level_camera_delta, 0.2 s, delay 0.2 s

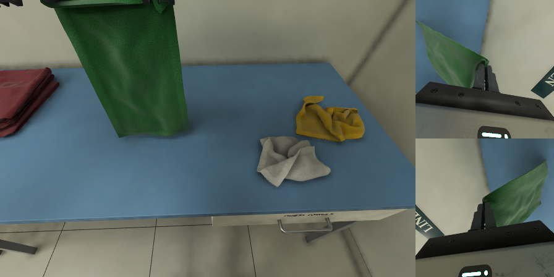R -82 103 422, -12 64 76, 2 76 -65, 4. L -289 103 416, 7 64 76, -1 -76 64, 4. Base. Head 0 52. Camera 1343, 0 79 62, 100 0 0

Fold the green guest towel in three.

R509520541501498502496 L506520540500502498496 B500500500
